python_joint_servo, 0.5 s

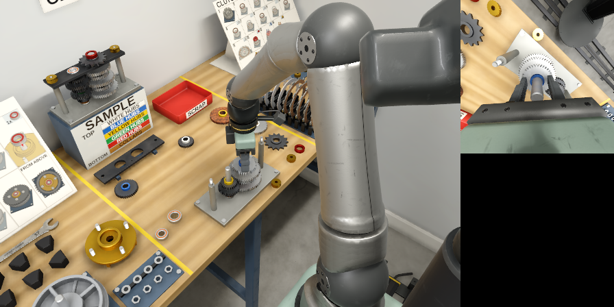R joints 32 20 8 119 -4 42 -66, 430 -178 96, 0 0 -100, -71 70 0, 42. Torso joints 547. Base. Camera -32 361 816, 49 -52 -70, -75 -66 -3
arm.servo_j([0.552, 0.341, 0.145, 2.076, -0.077, 0.730, -1.148])
arm.gripper.move(0.042)
torso.move(0.547)
base.move(0.000, 0.000, 0.000)

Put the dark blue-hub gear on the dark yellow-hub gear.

arm.servo_j([0.494, 0.286, 0.169, 1.974, -0.065, 0.889, -1.081])
